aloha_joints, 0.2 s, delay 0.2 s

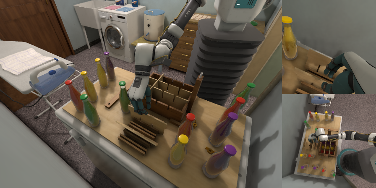R joints 23 30 87 29 -70 27, 566 -407 985, 12 27 -95, 92 -39 0, 17, tips 15 31 125, 24 63 125, 7 63 125, -10 40 66, -21 39 59. Torso joints 448. Base. Camera 922 -351 1425, -70 -15 -70, -18 98 -3
[0.401, 0.517, 1.520, 0.506, -1.222, 0.472, 0.18, 0.015, 0.031, 0.125, 0.024, 0.063, 0.125, 0.007, 0.063, 0.125, -0.010, 0.040, 0.066, -0.021, 0.039, 0.059, 0.448, 0.000, 0.000, 0.000]

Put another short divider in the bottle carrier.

[0.396, 0.513, 1.517, 0.502, -1.213, 0.471, 0.18, 0.015, 0.031, 0.125, 0.024, 0.063, 0.125, 0.007, 0.063, 0.125, -0.010, 0.040, 0.065, -0.021, 0.039, 0.059, 0.448, 0.000, 0.000, 0.000]
